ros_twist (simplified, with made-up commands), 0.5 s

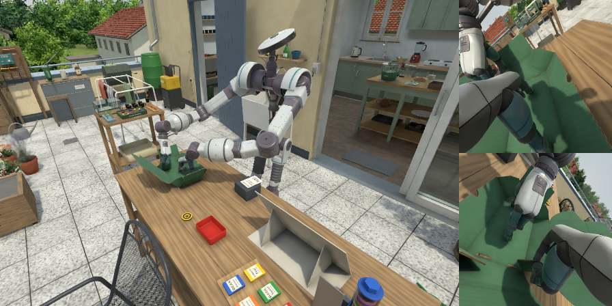R 726 -344 72, 21 -18 -96, 41 91 -9, 0, tips 23 46 133, 28 64 136, 9 54 80. L 655 -203 17, 8 0 -100, -6 100 -1, 88, tips 22 17 150, 23 -128 153, 8 -54 93. Base. Camera 1408 971 934, -62 -62 -49, -70 72 -2

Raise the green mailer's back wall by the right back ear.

right_twist: {linear: {x: -0.064, y: 0.012, z: -0.041}, angular: {x: 0.20, y: -0.09, z: 0.06}}
right_gripper: {position: 0.000}
right_thumb: {thumb_x: 0.000, thumb_y: 0.000, thumb_z: 0.000}
right_index: {index_x: 0.000, index_y: 0.000, index_z: 0.000}
right_middle: {middle_x: 0.000, middle_y: 0.002, middle_z: -0.001}
left_twist: {linear: {x: 0.000, y: 0.000, z: 0.000}, angular: {x: 0.00, y: 0.00, z: 0.00}}
left_gripper: {position: 0.073}
left_thumb: {thumb_x: 0.000, thumb_y: 0.000, thumb_z: 0.000}
left_index: {index_x: -0.003, index_y: 0.001, index_z: -0.001}
left_middle: {middle_x: 0.000, middle_y: 0.000, middle_z: 0.000}
cmd_vel: {linear: {x: 0.000, y: 0.000}, angular: {z: 0.000}}
